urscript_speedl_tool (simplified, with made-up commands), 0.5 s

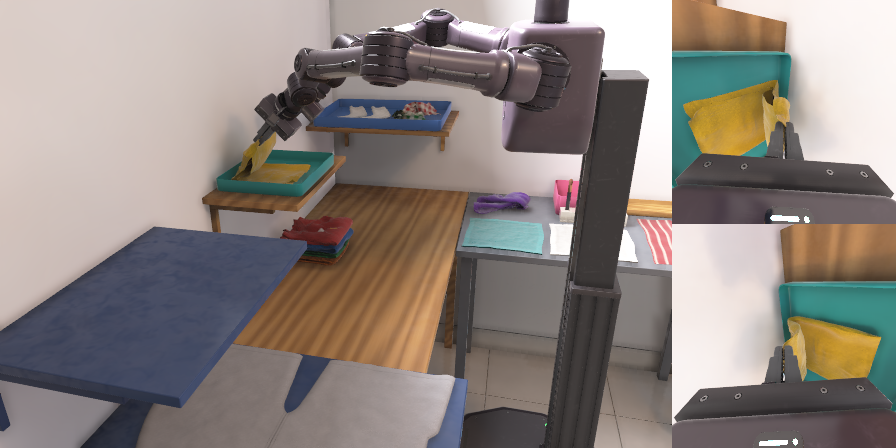R -170 366 1610, -73 68 1, 66 72 -21, 2. L -212 372 1474, -60 69 41, -67 -71 21, 2. Base. Camera 1624, -1 39 92, 100 3 0

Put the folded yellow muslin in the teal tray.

right: speedl(in_tool([-0.003, 0.070, -0.008, -0.01, 0.00, 0.00]), a=5)
right: rq_move(255)
left: speedl(in_tool([-0.001, -0.065, -0.007, 0.01, 0.00, 0.00]), a=5)
left: rq_move(255)
set_base([0.000, 0.000, 0.000])
